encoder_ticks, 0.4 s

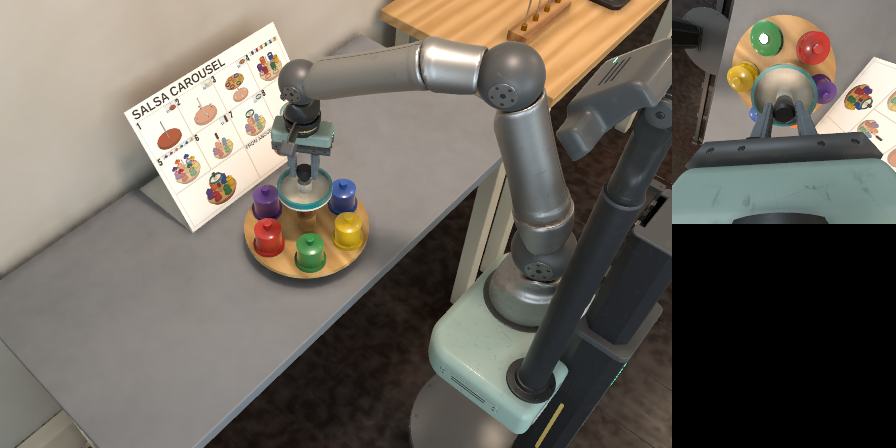R joints -22 15 -2 100 1 65 -103, 488 166 215, 0 0 -100, 84 54 0, 30. Torso joints 468. Base. Camera -180 816 1203, 42 -47 -78, -74 -67 0
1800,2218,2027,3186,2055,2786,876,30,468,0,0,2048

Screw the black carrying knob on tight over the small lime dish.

1734,2219,1948,3189,2076,2784,1431,18,468,0,0,2048
